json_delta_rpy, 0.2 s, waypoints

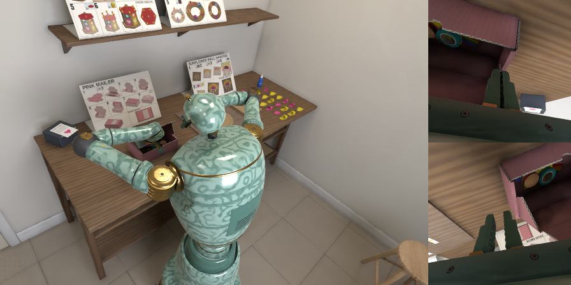R 486 -159 946, 48 16 -86, 1 98 19, 14. L 503 98 913, 59 0 -81, -5 100 -3, 2. Base. Camera -419 584 1819, 52 -57 -64, -66 -74 13

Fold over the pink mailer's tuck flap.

{"right": {"position": {"x": 9.1, "y": -7.0, "z": 16.5}, "rotation": {"roll": 25.9, "pitch": 17.5, "yaw": 4.9}}, "left": {"position": {"x": 0.1, "y": -0.4, "z": 0.2}, "rotation": {"roll": -0.3, "pitch": 0.4, "yaw": 0.0}, "grip": 0.00}, "base": {"forward": 0.0, "left": 0.6, "turn_left": 0.0}}
